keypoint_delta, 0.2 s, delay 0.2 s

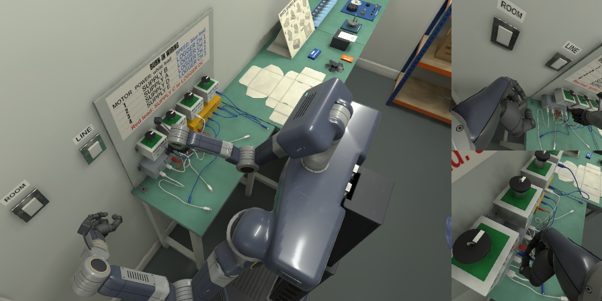R -210 1018 726, -49 87 -11, 43 35 83, 0, tips 18 35 107, 19 55 108, 7 45 62, -10 43 56, -22 42 51. L -325 845 366, 37 48 79, 93 -26 -28, 11, tips 17 -28 106, 17 -66 108, 7 -43 74, -10 -40 66, -21 -39 60. Base. Camera 1216, 2 81 59, 100 -2 0

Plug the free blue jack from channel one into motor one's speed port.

R505500498489496512485493504t501506497i501494497m500500500r499500500l500500500 L500500500504499499496501501t500500500i500500500m500500500r500500500l500500500 B500500500
